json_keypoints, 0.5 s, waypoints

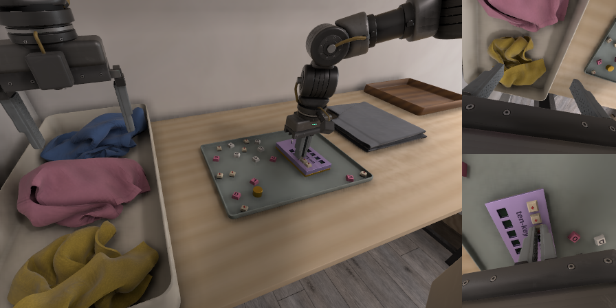R 416 -496 44, 0 -1 -100, 39 92 -1, 7. L 547 -34 253, 0 0 -100, -36 -93 0, 110. Camera 192 21 423, 56 -58 -59, -71 -70 1
{"right": {"points": [415.5, -494.6, 163.9, 410.7, -508.2, 44.0, 421.0, -483.5, 43.7]}, "left": {"points": [547.3, -33.7, 372.6, 523.9, -94.1, 252.5, 570.8, 27.1, 252.7]}}

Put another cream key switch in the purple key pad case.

{"right": {"points": [466.2, -488.0, 191.2, 458.1, -508.9, 71.2, 474.3, -467.2, 71.2]}, "left": {"points": [550.3, -35.0, 371.7, 526.6, -95.3, 251.6, 573.4, 26.0, 251.9]}}
